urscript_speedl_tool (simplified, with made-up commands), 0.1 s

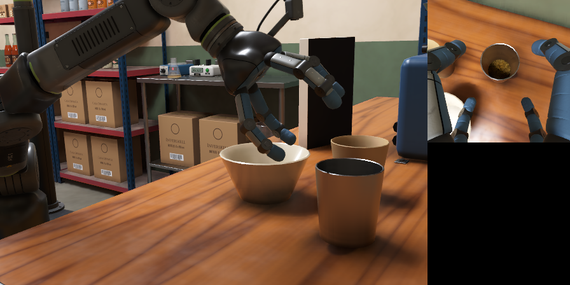R 124 113 617, 68 70 -23, -69 50 -52, 120, tips 0 -68 146, 68 0 147, 0 68 147, -68 0 147. Camera 1294, -1 22 97, 100 3 0

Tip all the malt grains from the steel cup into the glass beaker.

speedl(in_tool([0.008, 0.012, 0.156, -0.08, -0.10, 0.01]), a=5)
rq_move(49)
set_thumb([0.000, 0.000, 0.000])
set_index([0.000, 0.000, 0.000])
set_middle([0.000, 0.000, 0.000])
set_ring([0.000, 0.000, 0.000])
